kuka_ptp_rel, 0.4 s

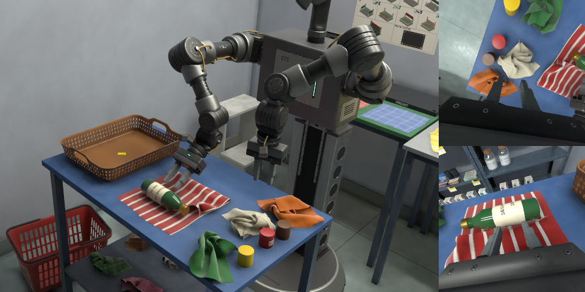R joints 100 2 -142 106 -50 -56 15, 620 -123 50, 82 0 -57, 0 -100 0, 42. L joints 127 15 -140 102 -45 27 -173, 540 190 181, 0 -1 -100, 25 -97 1, 34. Torso joints 703. Base. Camera 1591 918 947, -67 -58 -47, -68 73 7

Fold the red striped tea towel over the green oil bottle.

R: PTP_REL {A1 -0.84, A2 4.87, A3 8.02, A4 1.30, A5 -6.96, A6 2.04, A7 1.64}
R: GRIP(30.2)
L: PTP_REL {A1 -0.09, A2 -0.11, A3 0.02, A4 -0.06, A5 0.00, A6 -0.04, A7 0.07}
L: GRIP(52.5)
